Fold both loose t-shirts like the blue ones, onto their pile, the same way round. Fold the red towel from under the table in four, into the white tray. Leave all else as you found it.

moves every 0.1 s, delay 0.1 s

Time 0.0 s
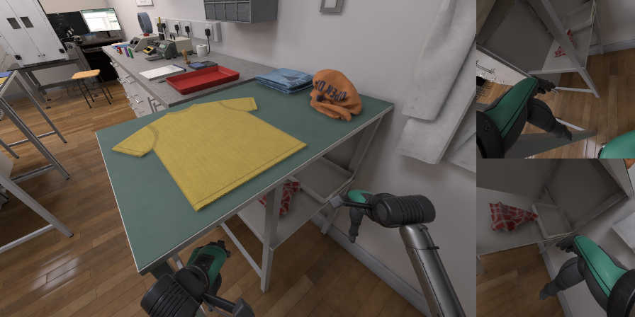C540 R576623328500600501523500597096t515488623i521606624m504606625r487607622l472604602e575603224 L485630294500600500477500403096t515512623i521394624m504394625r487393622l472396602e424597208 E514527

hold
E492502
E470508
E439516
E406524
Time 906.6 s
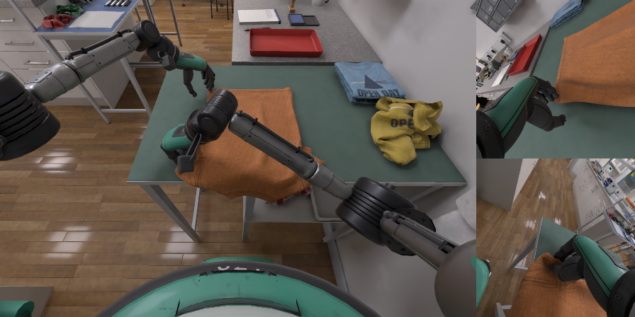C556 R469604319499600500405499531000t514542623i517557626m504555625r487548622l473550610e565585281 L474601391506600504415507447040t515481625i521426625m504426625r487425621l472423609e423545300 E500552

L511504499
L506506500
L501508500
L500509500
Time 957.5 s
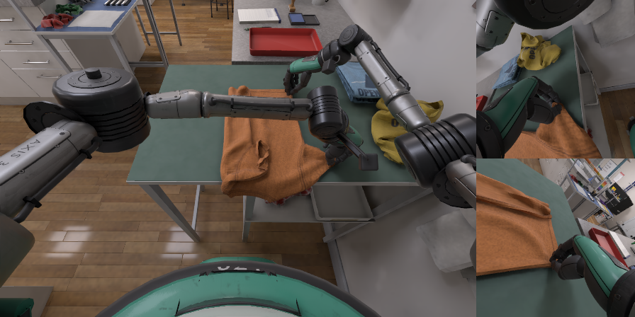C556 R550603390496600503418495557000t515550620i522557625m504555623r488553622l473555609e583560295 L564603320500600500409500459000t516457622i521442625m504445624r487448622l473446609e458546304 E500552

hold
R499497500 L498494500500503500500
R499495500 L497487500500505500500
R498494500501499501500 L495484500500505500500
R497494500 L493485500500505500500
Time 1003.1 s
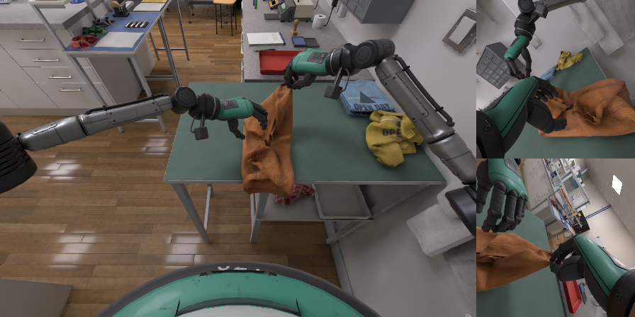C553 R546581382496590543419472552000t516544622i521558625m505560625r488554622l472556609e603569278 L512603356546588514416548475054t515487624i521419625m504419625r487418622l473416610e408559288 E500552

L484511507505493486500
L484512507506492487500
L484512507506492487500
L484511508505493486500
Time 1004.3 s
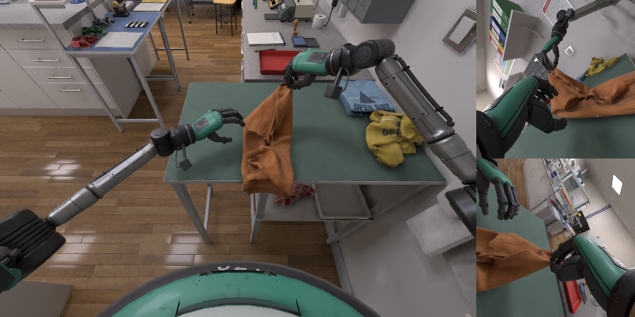C553 R546581382496590543419472552000t516544622i521558625m505560625r488554622l472556609e603569278 L500611362568564536443576470054t515488624i521419625m504419625r487418622l473416610e413584269 E500552

R500511515498500500500
R500513518497500500500
R501514519497500500500
R501513518497500500500
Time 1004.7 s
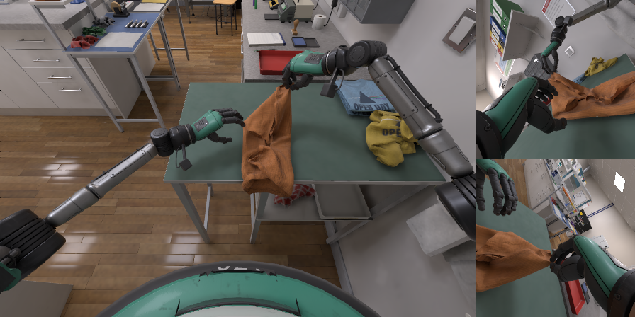C553 R546585387496591541419473552000t516544622i521558625m505560625r488554622l472556609e600568282 L500611362568564536443576470054t515488624i521419625m504419625r487418622l473416610e413584269 E500552

R500513517497500500500
R500514514497500500500
R500516512497501500500
R501517511497501500500
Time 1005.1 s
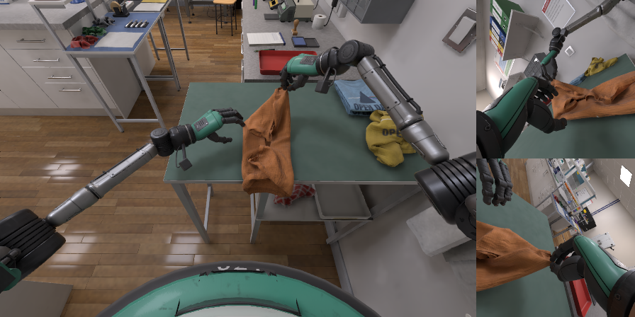C553 R546593395496593535419476554000t516544622i521558625m505560624r488554622l472556609e592567289 L500611362568564536443576470054t515488624i521419625m504419625r487418622l473416610e413584269 E500552

R500516510497500500500
R500516510497500500500
R501516511497500500500
R501516511497500500500
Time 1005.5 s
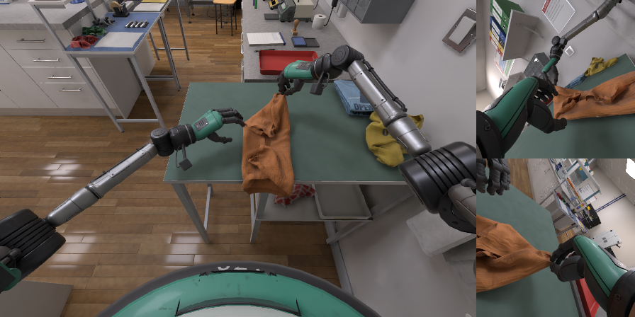C553 R546599399496595531419478555000t516544622i521558625m505560624r488554622l472556609e587566292 L500611362568565536443576470054t515488624i521419625m504419625r487418622l473416610e413584269 E500552

R500515510497500500500
R500509506
hold
hold
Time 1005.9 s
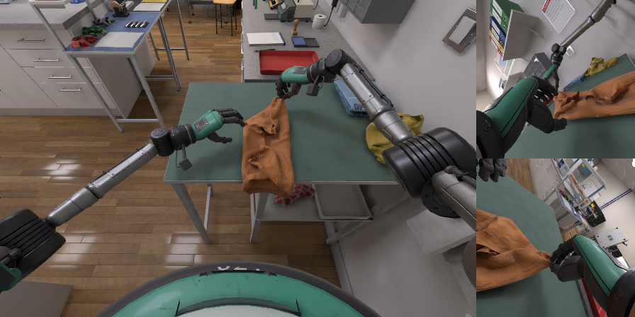C553 R546606403495596527419480556000t516544622i521558625m505560624r488554622l472556609e581563296 L500611362568565536443576470054t515488624i521419625m504419625r487418622l473416610e413584269 E500552

hold
hold
R500500500
hold
Lt500498500i500502500m500502500r500502500
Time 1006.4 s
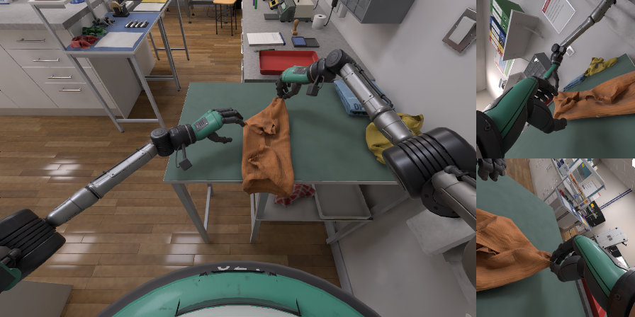C553 R546605403495596527419480556000t516544622i521558625m505560624r488554622l472556609e581563296 L500611362568564536443576470054t515488624i521419625m504419625r487418622l473416610e413584269 E500552

L508499498500498500500i500501500m500501500r500505500l500505500
L518499496500496500500t501489499i500505500m500502500
L523499494500495500500t500496500i500503500m500503500l500501500
L523499494500495500500t500493500i500504500l500501500
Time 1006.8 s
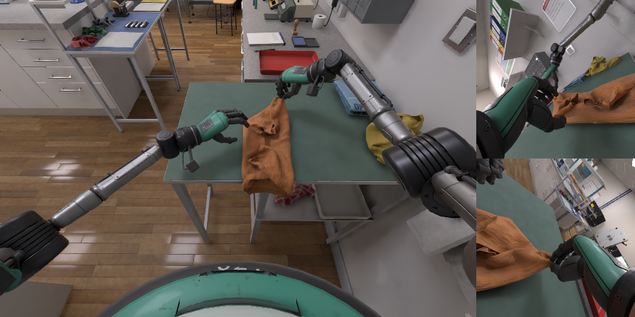C553 R546605403495596527419480556000t516544622i521558625m505560624r488554622l472556609e581563296 L505611361566565538444576467045t515481624i521422626m504420625r487423622l473420610e414585269 E500552

L523499494500495500500t500502500i500501500m500503500
L523499494500495500500
L520500499500496500500t500503500
L517502505
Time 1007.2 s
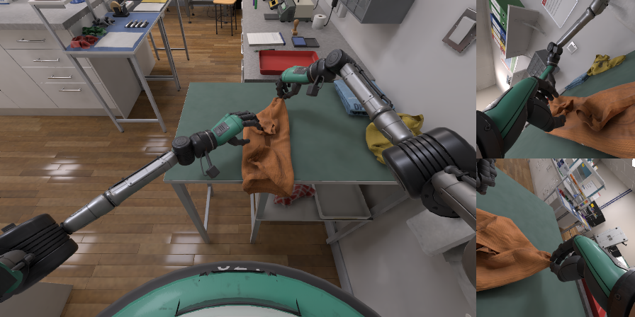C553 R546605403495596527419480556000t516544622i521558625m505560624r488554622l472556609e581563296 L515611359563565543447576463043t515482624i520424626m504424625r487423622l473421610e417587268 E500552

L515503509
R500500500 L514504510e515501509
L514504510e515500509
L514502509e516500508
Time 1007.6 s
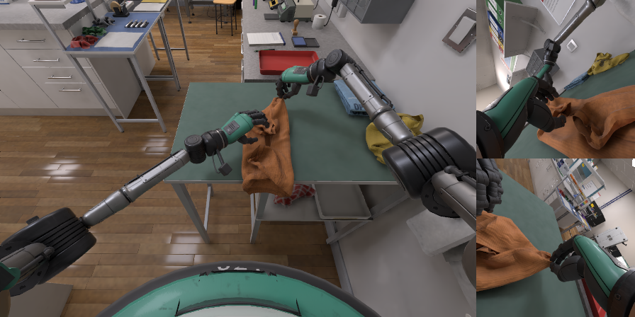C553 R546606403495596527419480556000t516544622i521558625m505560624r488554622l472556609e581563296 L522613364563565543447576463043t515482624i520424626m504424625r487423622l473421610e425588273 E500552

L513502507e515501507
L511501507e513500506
L510500507e511500506
L510499507e511499506
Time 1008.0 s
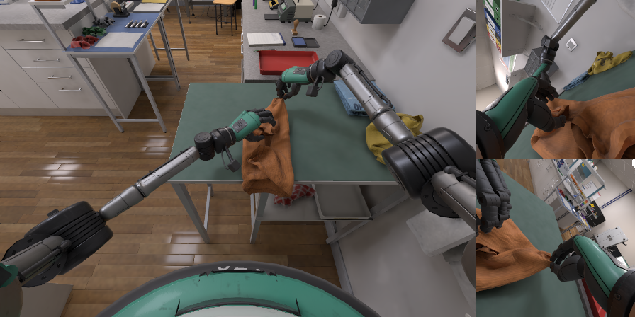C553 R546606403495596527419480556000t516544622i521558625m505560624r488554622l472556609e581563296 L527613367563565543447576463043t515482624i520424626m504424625r487423622l473421610e430588275 E500552

L510501507e511499506
L510500506e512499506
L510500506e512499505
L510500506e512498505
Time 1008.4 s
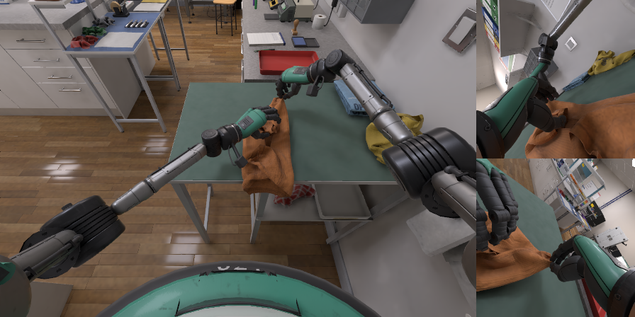C553 R546606403495596527419480556000t516544622i521558625m505560624r488554622l472556609e581563296 L531614370563565543447576463043t515482624i520424626m504424625r487423622l473421610e435588277 E500552

L507500504
hold
L500499500
hold
hold
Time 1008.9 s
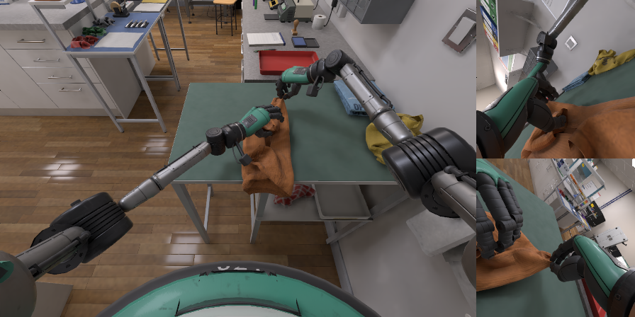C553 R546606403495596527419480556000t516544622i521558625m505560624r488554622l472556609e581563296 L534614371563565543447576463043t515482624i520424626m504424625r487423622l473421610e439587279 E500552

hold
Li501501500r500501500l500499500
L500500500500500501500t500498500i500502500r500505500l500504500
L500501500t500492499i500504499m500502499r500506500l500507500
L500502500499500502500t500496500i500503500m500504500r500503500l500502500
L500503500498500502500t500494499i500504499m500502500r500503500l500504500
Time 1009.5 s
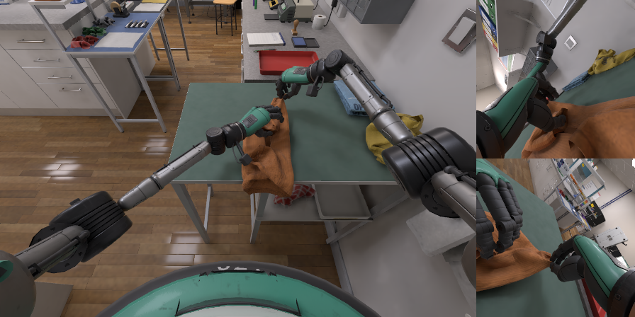C553 R546606403495596527419480556000t516544622i521558625m505560624r488554622l472556609e581563296 L534614371562565543446576463040t515480624i521426625m504424625r487427622l473424610e438587279 E500552

L500502500498500502500t500501501i500501501r500501500l500501500
L499501500499500502500t500498500i500504500m500504500r500503500l500503499
L499501500499500502500t500498500l500503500
L500502500499500502500t500496500i500506500m500504500r500504500l500504500
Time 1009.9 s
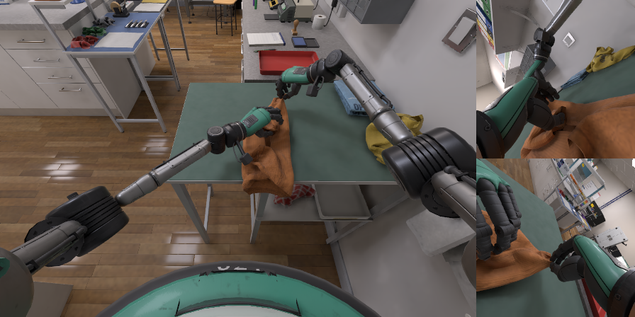C553 R546606403495596527419480556000t516544622i521558625m505560624r488554622l472556609e581563296 L534615371560568542444573461034t515477624i521429626m504427625r487430622l473427609e437585281 E500552

L500502499499500502500m500504500l500504500
L500502499498500502500t500497500i500505500m500504500r500504500l500505500
L500501500498500502500t500497500i500503500m500504500l500503500
L499501500499500502500t500496500i500504500m500504500r500504500l500504500
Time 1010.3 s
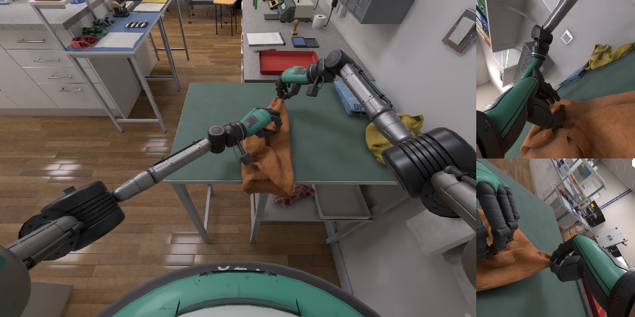C553 R546606403495596527419480556000t516544622i521558625m505560624r488554622l472556609e581563296 L533616371558571540442571459024t515473624i521435625m504433625r487434622l472433609e435583283 E500552

L499502499499500502500m500504500
L500501500499500502500t500496500i500504500m500504500r500504500l500504500
L501501500499500502500t500496500m500504500r500503500
L500501500498500502500i500504500m500504500r500505500l500504500
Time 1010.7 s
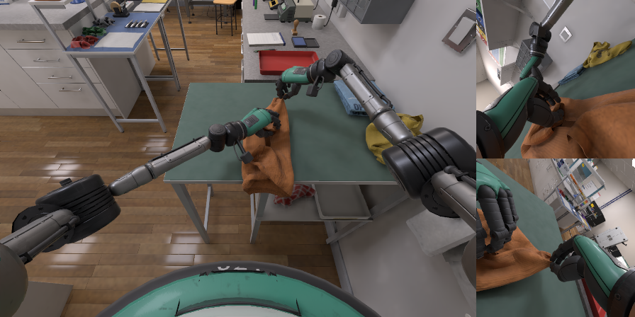C553 R546606403495596527419480556000t516544622i521558625m505560624r488554622l472556609e581563296 L533617371556573539440568458015t515469624i521439626m504438625r487438622l472437609e434580286 E500552

L500501500t499496500m500504500r500503500
L501500501499500502500t500495499i500504499m500501500r500505500l500505500
L502500500499501502500t501484494i500510496m500504498r500505500l500505500
L501499501499500502500t503474489i499515494m500507497r500505500l500505500
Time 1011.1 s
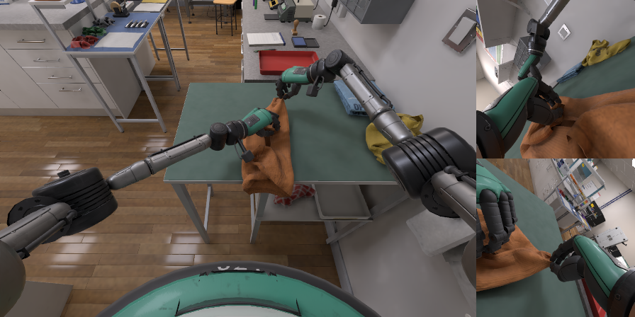C553 R546606403495596527419480556000t516544622i521558625m505560624r488554622l472556609e581563296 L534617371554575538438566457006t515464624i521444625m504442625r487443622l472441609e433577288 E500552

L500500500t503475488i499514494m500507497
hold
Li499516493m501505498r500502500l501501500
Lt504477488l500502500
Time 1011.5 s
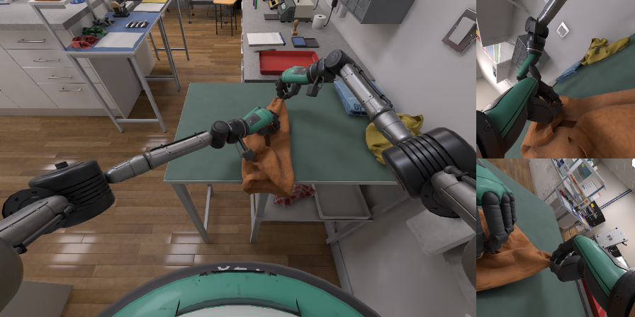C553 R546606403495596527419480556000t516544622i521558625m505560624r488554622l472556609e581563296 L534617372553577537437564456000t515457622i521445625m504446623r487449622l472447609e433575290 E500552

hold
Lm500505498l500501500
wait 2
R500497498 L498494500
R500495496 L496489500499498500500
R500494495 L494486500
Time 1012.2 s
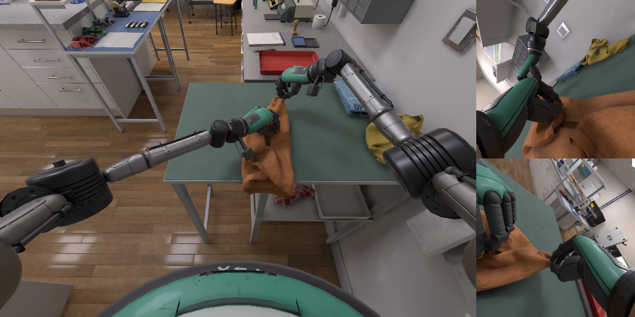C553 R546605403495596527419480556000t516544622i521558625m505560624r488554622l472556609e581563296 L533616372552577537437564456000t515457622i521445625m504447623r487450622l472448609e432574290 E500552

R499494494 L494486501500498500500
R499494495 L494486501500498500500
R500494495 L495487501500497500500
R500495495501500500500 L492487504500497500500
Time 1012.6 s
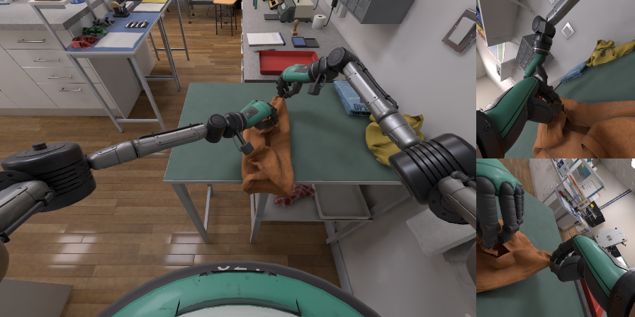C553 R546602400495596527419480556000t516544622i521558625m505560624r488554622l472556609e584565294 L531610372551577539439564453000t515457622i521445625m504447623r487450622l472448609e427567294 E500552

R500495494502500500500 L490488507500497500500
R500495494502500500500 L489489508500496501500
R499495494502500500500 L489488508500496501500
R499496493502500500500 L489488508500496500500
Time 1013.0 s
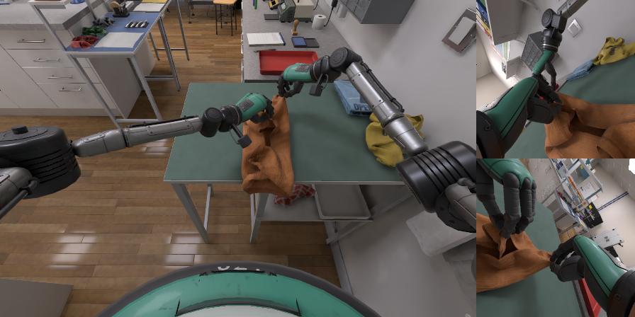C553 R546600398496595530419479555000t516544622i521558625m505560624r488554622l472556609e588567291 L526604376548577542442564450000t515457622i521445625m504447623r487450622l472448609e423558297 E500552

R500496494502500500500 L489489508500496500500
R499495494502500500500 L489488508500496500500
R500495494503500500500 L489489508500496500500e495483504
R500496494 L488492509500496500500e496486503
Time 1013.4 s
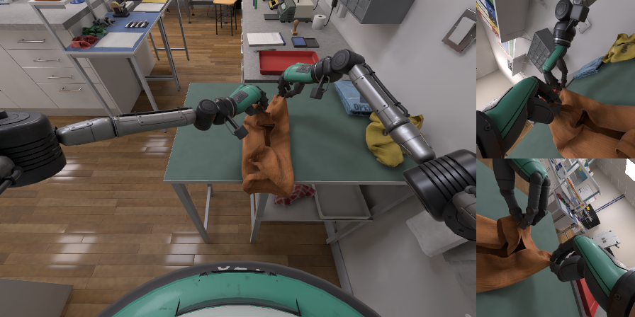C553 R546598395496594534419477555000t516544622i521558625m505560624r488554622l472556609e591569288 L521599379546577545446564446000t515457622i521446625m504447623r487450622l472448609e420552298 E500552

R500497494502500500500 L489495509500497500500
R500497494502500500500 L489497510500497500500
R500497494502500500500 L489497510500497500500
R500497495502500500500 L489497510500497500500
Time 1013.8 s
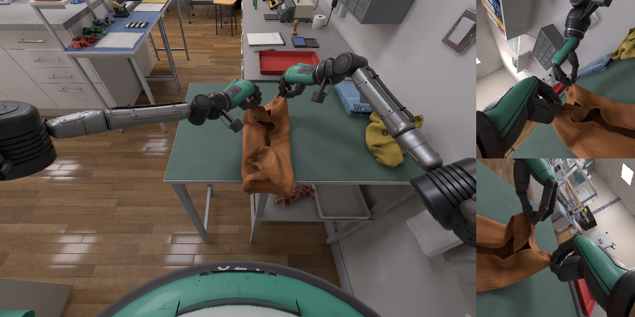C553 R546597393496593536419475554000t516544622i521558625m505560624r488554622l472556609e593570286 L516597383544577547448564444000t515457622i521446625m504447623r487450622l472448609e419550298 E500552

R500497495503500500500 L489497510500497500500
R500497494 L489496510500497500500
R500497494502499500500 L489497508
L493498505500499500500
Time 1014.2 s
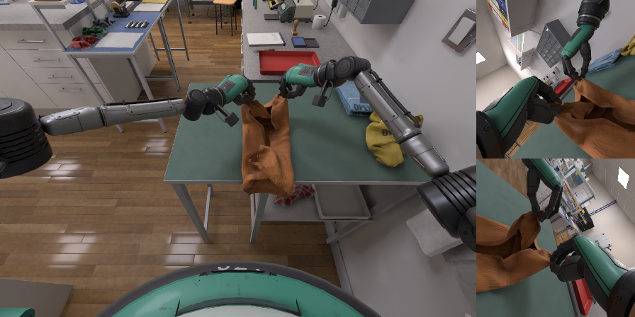C553 R546596391496592539419474553000t516544622i521558625m505560624r488554622l472556609e595571283 L511596388542577548450564442000t515457622i521446625m504447623r487450622l472448609e418549298 E500552

hold
hold
hold
hold
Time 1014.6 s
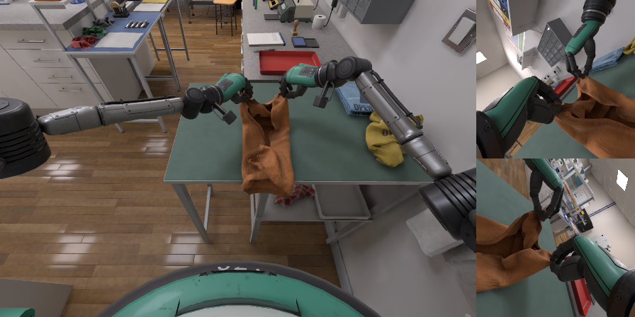C553 R546596390496591540419473552000t516544622i521558625m505560624r488554622l472556609e596571282 L510596388542577549451564441000t515457622i521446625m504447623r487450622l472448609e418549298 E500552

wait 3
R500503504499501500500 L495502503499500502500
R500506508498501500500 L490504507497500503500
R500507510497500500500 L488505510496500503500e503486505
R500507510497500500500 L487505511497500503500e504486505
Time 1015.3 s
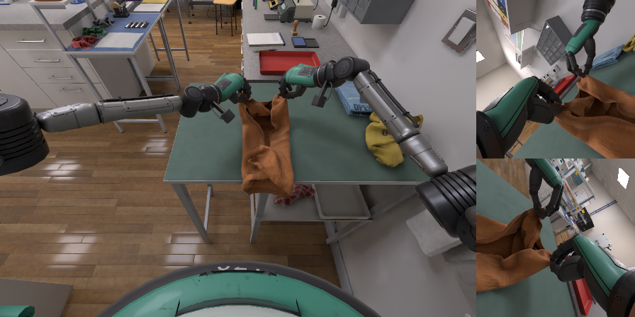C553 R546597392496592539420474553000t516544622i521558625m505560624r488554622l472556609e594571284 L508597390540579547449562440000t515457622i521446625m504447623r487450622l472448609e418547299 E500552

R501507510497500500500 L487505510497500503500
R501507510497500500500 L488505510496500503500
R501510510496500501500 L491508511496500504500
R500513512496501502500 L495511513496501504500
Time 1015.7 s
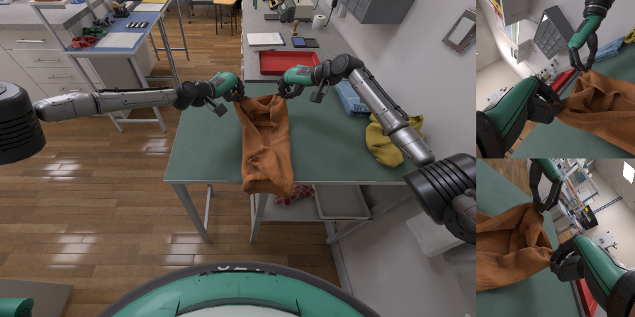C553 R546601396496594534419477554000t516544622i521558625m505560624r488554622l472556609e590569289 L503600394537583543447556437000t515457622i521446625m504447623r487450622l472448609e420544300 E500552

R501514513496501502500 L496512514495501504500
R501514513495501502500 L496513514495501504500
R501514513495501502500 L496511515496501504500
R500513512496501502500 L496511513496501504500
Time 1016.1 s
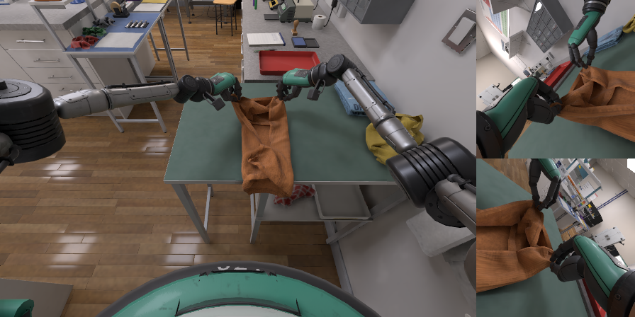C553 R546607402493596527421478557000t516544622i521558625m505560624r488554622l472556609e582565294 L500605400532588536442548434000t515457622i521446625m504447623r487450622l472448609e426545302 E500552

R500508507 L497507508498501503500
L499502502
hold
hold
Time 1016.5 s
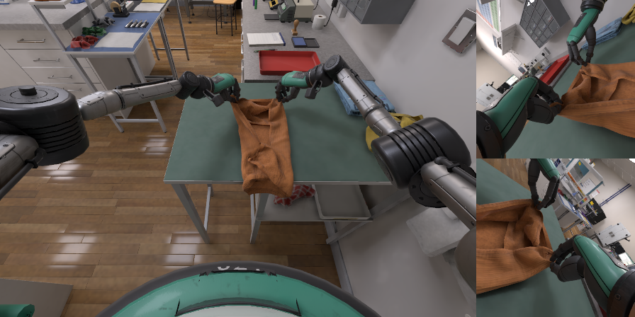C553 R546611405491597524422479558000t516544622i521558625m505560624r488554622l472556609e575560299 L499609403529590532440543433000t515457622i521446625m504447623r487450622l472448609e432548303 E500552

hold
hold
hold
L499500501
